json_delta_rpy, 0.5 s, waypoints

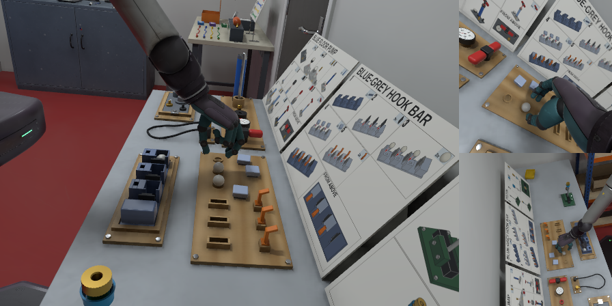R 491 265 60, 0 0 -100, 97 23 0, 35, tips 15 22 125, 24 71 126, 7 71 126, -10 40 66, -21 39 59. Camera 626 -427 424, -14 87 -47, 97 21 10

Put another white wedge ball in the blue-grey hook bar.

{"arm": {"position": {"x": 6.6, "y": 2.3, "z": -38.7}, "rotation": {"roll": 0.1, "pitch": -0.3, "yaw": 0.0}, "thumb": {"thumb_x": 0.0, "thumb_y": 0.1, "thumb_z": 0.0}, "index": {"index_x": 0.0, "index_y": 0.5, "index_z": 0.0}, "middle": {"middle_x": 0.0, "middle_y": 0.8, "middle_z": 0.0}, "ring": {"ring_x": 0.0, "ring_y": -0.1, "ring_z": -0.3}, "little": {"little_x": -0.4, "little_y": 0.8, "little_z": -0.7}}}
